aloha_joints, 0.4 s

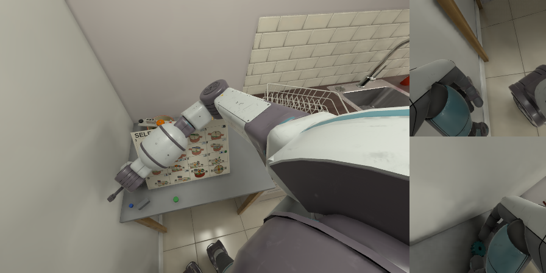R joints 79 21 -112 106 21 -76 99, 565 67 800, 4 -8 -100, 99 10 3, 18, tips 24 31 133, 25 85 135, 9 54 93. L joints -37 18 -9 114 2 -55 19, 80 221 561, -45 -1 -89, -89 0 45, 30, tips 21 -33 153, 30 -83 154, 6 -83 155. Torso joints 557. Base. Head -36 51. Camera 106 -45 1531, 51 -37 -78, -59 -81 0
[-0.647, 0.310, -0.160, 1.990, 0.040, -0.963, 0.331, 0.25, 0.021, -0.033, 0.153, 0.030, -0.083, 0.154, 0.006, -0.083, 0.155, 1.384, 0.369, -1.960, 1.845, 0.375, -1.329, 1.733, 0.15, 0.024, 0.031, 0.133, 0.025, 0.085, 0.135, 0.009, 0.054, 0.093, 0.557, 0.000, 0.000, 0.000, -0.628, 0.891]

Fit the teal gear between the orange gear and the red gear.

[-0.647, 0.310, -0.160, 1.990, 0.040, -0.963, 0.331, 0.25, 0.021, -0.033, 0.153, 0.030, -0.084, 0.155, 0.006, -0.083, 0.155, 1.383, 0.370, -1.960, 1.846, 0.374, -1.329, 1.733, 0.09, 0.024, 0.036, 0.133, 0.026, 0.080, 0.135, 0.009, 0.054, 0.093, 0.557, 0.000, 0.000, 0.000, -0.628, 0.891]
